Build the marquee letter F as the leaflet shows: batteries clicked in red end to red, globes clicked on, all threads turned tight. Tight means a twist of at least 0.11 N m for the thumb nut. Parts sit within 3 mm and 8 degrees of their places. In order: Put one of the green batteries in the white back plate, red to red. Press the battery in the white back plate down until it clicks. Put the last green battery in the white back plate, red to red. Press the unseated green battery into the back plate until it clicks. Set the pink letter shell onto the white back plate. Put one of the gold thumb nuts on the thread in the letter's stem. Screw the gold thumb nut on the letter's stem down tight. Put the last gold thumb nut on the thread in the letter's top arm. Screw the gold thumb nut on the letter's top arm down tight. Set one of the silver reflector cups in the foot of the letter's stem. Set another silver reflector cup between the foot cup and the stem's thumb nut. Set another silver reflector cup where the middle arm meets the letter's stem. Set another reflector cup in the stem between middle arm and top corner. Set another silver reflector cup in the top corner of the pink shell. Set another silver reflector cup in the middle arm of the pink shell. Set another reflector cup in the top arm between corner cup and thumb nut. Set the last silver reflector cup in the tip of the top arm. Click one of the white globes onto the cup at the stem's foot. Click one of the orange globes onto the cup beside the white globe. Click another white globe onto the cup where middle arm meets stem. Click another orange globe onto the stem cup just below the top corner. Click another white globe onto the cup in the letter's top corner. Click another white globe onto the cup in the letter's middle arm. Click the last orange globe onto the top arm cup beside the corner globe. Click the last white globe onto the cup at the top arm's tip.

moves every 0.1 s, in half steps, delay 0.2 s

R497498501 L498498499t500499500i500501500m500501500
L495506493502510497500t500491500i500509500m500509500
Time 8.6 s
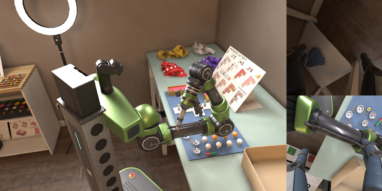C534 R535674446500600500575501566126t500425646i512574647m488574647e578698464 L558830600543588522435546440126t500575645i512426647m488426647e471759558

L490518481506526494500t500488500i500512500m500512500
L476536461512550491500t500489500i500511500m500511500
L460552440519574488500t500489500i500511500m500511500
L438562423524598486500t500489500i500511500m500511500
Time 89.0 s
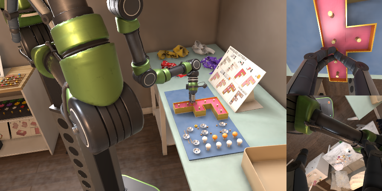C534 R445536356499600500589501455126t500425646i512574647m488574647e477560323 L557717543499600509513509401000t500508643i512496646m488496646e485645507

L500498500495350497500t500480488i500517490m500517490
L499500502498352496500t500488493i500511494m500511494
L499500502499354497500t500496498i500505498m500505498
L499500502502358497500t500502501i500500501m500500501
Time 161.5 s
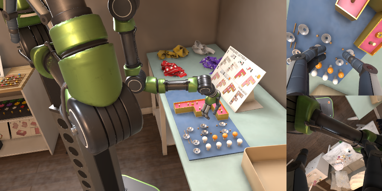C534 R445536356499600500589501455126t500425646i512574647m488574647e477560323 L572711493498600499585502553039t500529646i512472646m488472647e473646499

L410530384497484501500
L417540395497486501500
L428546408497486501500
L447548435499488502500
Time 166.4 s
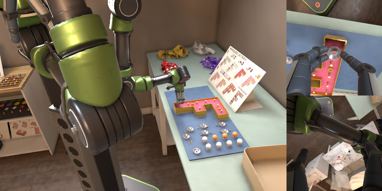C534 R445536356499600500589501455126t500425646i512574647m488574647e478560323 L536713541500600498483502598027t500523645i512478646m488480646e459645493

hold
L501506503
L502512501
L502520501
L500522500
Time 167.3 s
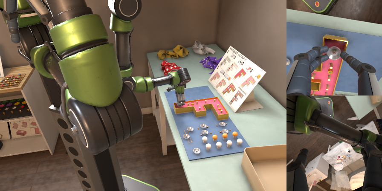C534 R445536356499600500589501455126t500425646i512574647m488574647e478560323 L537717541500600498483502598027t500523645i512478646m488480646e461645494

hold
hold
Lt500493499i500507498m500506499
Lt500498499i500502499m500502499
Lt500501500i500499500m500499500
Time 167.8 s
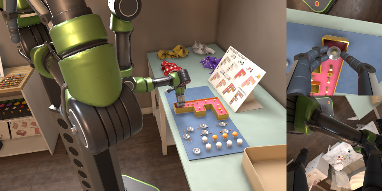C534 R445536356499600500589501455126t500425646i512574647m488574647e478560323 L537719541500600498483502598027t500523645i512478646m488480646e461645494

Lt500502500i500498500m500498500
Lt500504500i500497500m500497500
hold
hold
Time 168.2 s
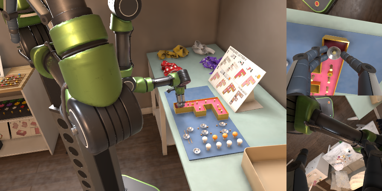C534 R445536356499600500589501455126t500425646i512574647m488574647e478560323 L537719540500600498483502598030t500524645i512476647m488478647e461645494

Lt500504501
L497500501t500505501
L499488495498502499500
L502476480498504499500t500506501
L507478444500510500500
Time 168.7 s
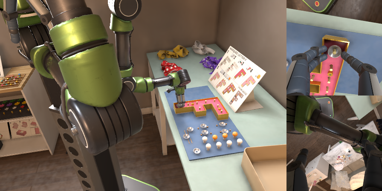C534 R445536356499600500589501455126t500425646i512574647m488574647e477560323 L537718540500600498483502598033t500525644i512474647m488476647e460645494

L513486404500514500500t500499500i500499500m500498500
L518496372500516500500t500498500m500497500
L521500355498516499500
L520502348498516499500
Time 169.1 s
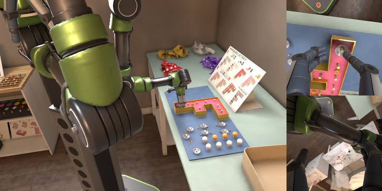C534 R445536356499600500589501455126t500425646i512574647m488574647e478560323 L538716530500600498488502599038t500529645i512474647m488475647e456645496

L522504344498516499500
L522506344497514501500
L522508344497514501500
L520508343497514501500
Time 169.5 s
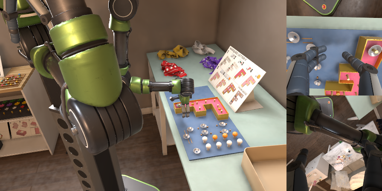C534 R445536356499600500589501455126t500425646i512574647m488574647e478560323 L541716506501600499497501600038t500528645i512473647m488473647e458645502

L520510343497516501500
L521512342496516500500
L519514345497516501500
L518518356497516501500
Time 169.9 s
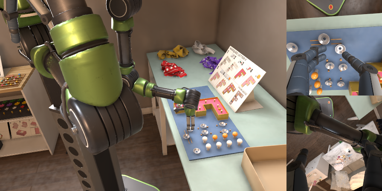C534 R445536356499600500589501455126t500425646i512574647m488574647e478560323 L544717481501600499505501600038t500528645i512473647m488473647e469646502

L517520374497514501500
L513524404497512501500
L509524436497510501500
L504518465
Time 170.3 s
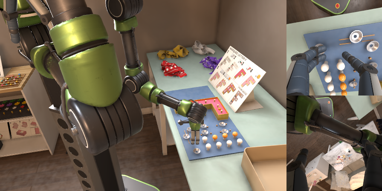C534 R445536355499600500589501455126t500425646i512574647m488574647e477560323 L547721458500600499514501599038t500528645i512473647m488473647e480646494

L501510487497504501500
hold
L500500500
hold
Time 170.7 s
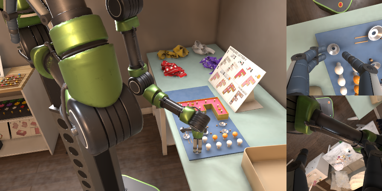C534 R445536355499600500589501455126t500425646i512574647m488574647e477560323 L548723451500600498517502598038t500528645i512473647m488473647e482646491

hold
L499516502t500501500i500499500m500499500
L499530502
L499536502
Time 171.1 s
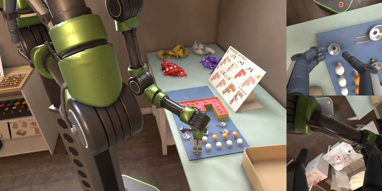C534 R445536356499600500589501455126t500425646i512574647m488574647e477560323 L548724451500600497517503598038t500528645i512473647m488473647e482646491

L499530502
L499520502
hold
hold
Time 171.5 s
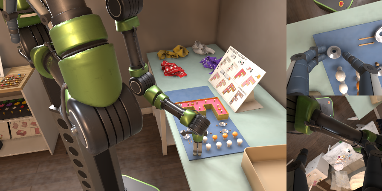C534 R445536356499600500589501455126t500425646i512574647m488574647e477560323 L548729451500600498517502598039t500529645i512472647m488472647e484645490

hold
Lt500501501
hold
Lt500496501i500505500m500505500
L499500502
Lt500495500i500505500m500505500
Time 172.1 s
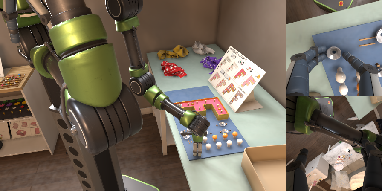C534 R445536355500600500589501455126t500425646i512574647m488574647e477560323 L548729451500600498517502598039t500529645i512472647m488472647e484645490

L499500502t500494500i500505500m500505500
L499488502t500494499
L498468503t500498499i500501500m500501500
L499448525500502500500t500496499i500503499m500504499
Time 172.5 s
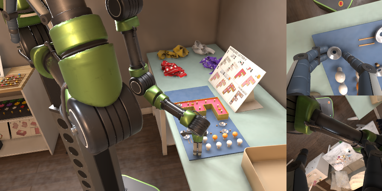C534 R445536356499600500589501455126t500425646i512574647m488574647e477560323 L548729451500600498517502598031t500526646i512478647m488478647e484645490

L500436564500504500500t500492497i500507497m500507497
L499440606t500489496i500509497m500509497
L499450638500504500500
L501464655500506500500
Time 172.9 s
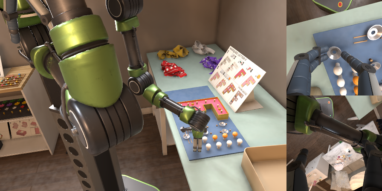C534 R445536355499600500589501455126t500425646i512574647m488574647e477560323 L548721456500600498519502598028t500524645i512479646m488479646e478646495

L502474662m500509498
L501482664501506498500t500490498
L500486666
L501490667503504499500
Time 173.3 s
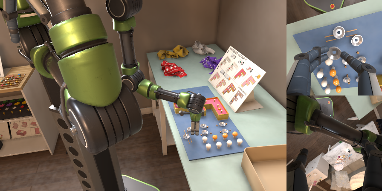C534 R445536356500600500589501455126t500425646i512574647m488574647e477560323 L549715481499600497521504598028t500524645i512479646m488479646e467646502

L501492667503504499500
L501494667503504499500
L501496667
L500498661503504499500
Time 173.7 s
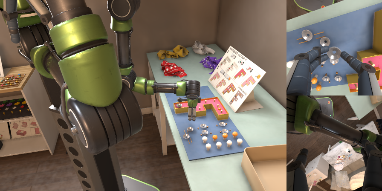C534 R445536356499600500589501455126t500425646i512574647m488574647e477560323 L550714507499600496524504597028t500524645i512479646m488479647e461645499

L500500650
L500500625
L501500595
L501500563
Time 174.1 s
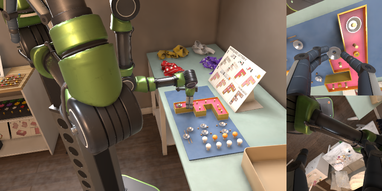C534 R445536356499600500589501455126t500425646i512574647m488574647e477560323 L551713532499600496525504597028t500524645i512479646m488479647e465646496

hold
L498500515
L499498506501502498500
hold
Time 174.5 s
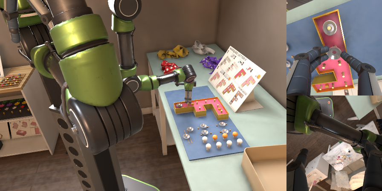C534 R445536356499600500589501455126t500425646i512574647m488574647e477560323 L551713542499600497526503597028t500524645i512479646m488479647e467646496

L499500502
hold
hold
L498506499
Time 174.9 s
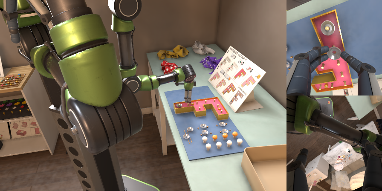C534 R445536356499600500589501455126t500425646i512574647m488574647e477560323 L551713542500600497526503596028t500524645i512479646m488479647e467646496

L497512498
L495518497
L497522498
L497522501
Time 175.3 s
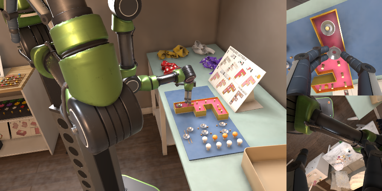C534 R445536356499600500589501455126t500425646i512574647m488574647e477560323 L551715542500600497526503596028t500524645i512479646m488479647e467646496

L499520502
L499514502
hold
hold
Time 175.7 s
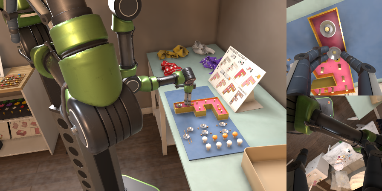C534 R445536356499600500589501455126t500425646i512574647m488574647e477560323 L551718542500600497526503596028t500524645i512479646m488479647e467646496

hold
Lt500493498i500506499m500507498
Lt500498499i500502499m500502499
Lt500501500i500499500m500499500
Lt500502500i500498500m500498500
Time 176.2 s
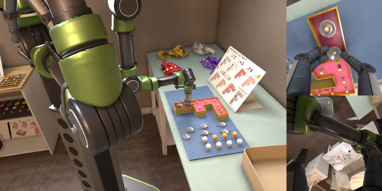C534 R445536356499600500589501455126t500425646i512574647m488574647e477560323 L551719542500600498526502596028t500524645i512479646m488479647e467646496

Lt500503500i500497500m500497500
Lt500504500i500497500m500497500
Lm500497500
Lt500504501m500496501
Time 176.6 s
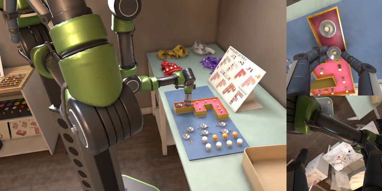C534 R445536356499600500589501455126t500425646i512574647m488574647e477560323 L551719542500600498526502596031t500525645i512477646m488477646e467646496

L497500501t500505501
L498488496500506500500m500495501
L496478484500514500500t500506501
L490478446500528500500
L481486404500542500500t500499500i500499500
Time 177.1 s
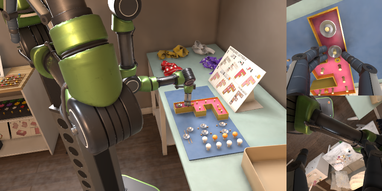C534 R445536356499600500589501455126t500425646i512574647m488574647e477560323 L551718541500600498528502596037t500529645i512475646m488474647e466646496

L476496369500550500500t500497500m500500499
L472502352500554500500i500498500
L473506346498554503500i500499500
L472510343497554505500
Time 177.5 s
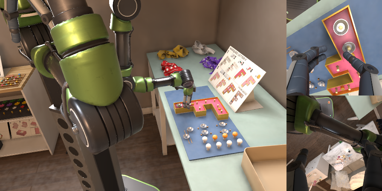C534 R445536356499600500589501455126t500425646i512574647m488574647e478560323 L548716526499600498548502587039t500529646i512474646m488473647e455644496

L474514344496552502500
L471518345498552496500
L473522358498552496500
L473526374498548496500
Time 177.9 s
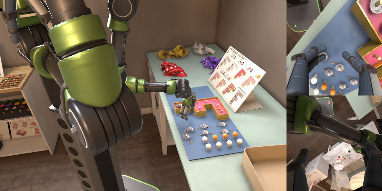C534 R445536356499600500589501455126t500425646i512574647m488574647e478560323 L543717501497600500572503569038t500528646i512473646m488473646e449643504

L480530406496542500500
L488530436497532501500
L495522465497520501500
hold
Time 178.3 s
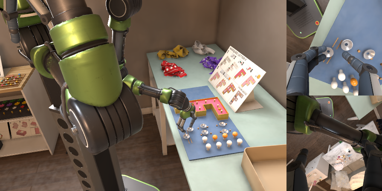C534 R445536356499600500589501455126t500425646i512574647m488574647e478560323 L539721481498600500588502548038t500528646i512473646m488473646e451643511

L498504496
hold
hold
hold
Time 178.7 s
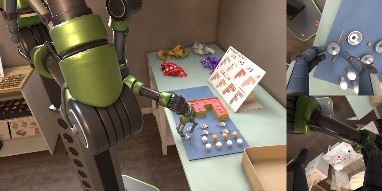C534 R445536356499600500589501455126t500425646i512574647m488574647e478560323 L539723478498600499590502543038t500528646i512473646m488473646e451643511

L499516502498502499500t500501500i500499500m500499500
L499532502
L499538502
L498532503i500499500
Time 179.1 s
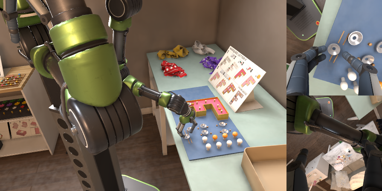C534 R445536356499600500589501455126t500425646i512574647m488574647e478560323 L539725478498600499591502542039t500529646i512473647m488472646e452643511

L499520502
hold
hold
hold
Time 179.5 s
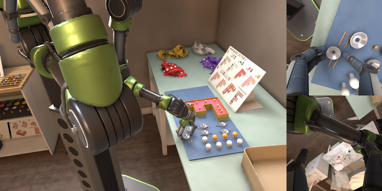C534 R445536356499600500589501455126t500425646i512574647m488574647e478560323 L539729478499600499591502542039t500528645i512472647m488472646e453643511

Lt500501500
hold
Lt500496500i500505500m500504500
L497502501
L497500501i500505500m500504500
Lt500495500i500505500m500504500
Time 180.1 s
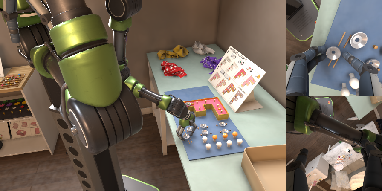C534 R445536356499600500589501455126t500425646i512574647m488574647e478560323 L539729478499600499591501542037t500528645i512474647m488474646e453643511

L497488501i500504500m500504500
L496470502499498502500t500495500m500504500
L505450519499492502500t500497499i500503499m500501500
L518436549500480500500t500493498i500507498m500504499
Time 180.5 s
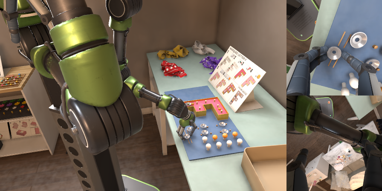C534 R445536356499600500589501455126t500425646i512574647m488574647e478560323 L539729478499600499591502542030t500525646i512478647m488478646e452643511

L530436584500472500500t500490496i500509497m500507498
L542446612500466500500
L548460629500464500500t500490497i500511497m500508498
L552472638500466500500
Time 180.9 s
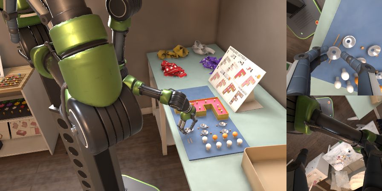C534 R445536356499600500589501455126t500425646i512574647m488574647e478560323 L542719486498600498586502551028t500523645i512478647m488478646e449643507

L552480643502468501500
L553486645503470499500
L555490646503470499500
L555494646503472499500
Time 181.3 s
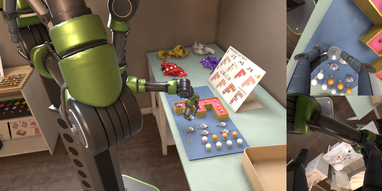C534 R445536356499600500589501455126t500425646i512574647m488574647e478560323 L551714508498600497575503566028t500523645i512478647m488479646e455644498

L553496641503474499500
L548498629503478499500
L540498608503482499500
L529498581502488501500
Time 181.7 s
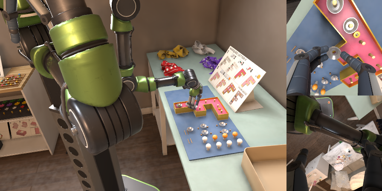C534 R445536356499600500589501455126t500425646i512574647m488574647e477560323 L560714530499600497563503577028t500523645i512479647m488479646e468646497

L518498554
L509498528
hold
hold
